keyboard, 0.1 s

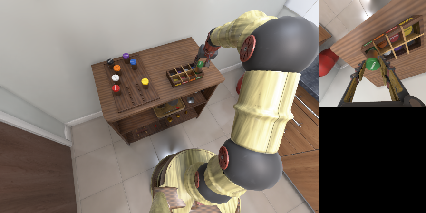R 262 652 663, 2 93 37, -99 -2 11, 43. Camera 1536, 0 88 47, 100 0 0

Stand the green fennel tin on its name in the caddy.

> d1 f1 x7
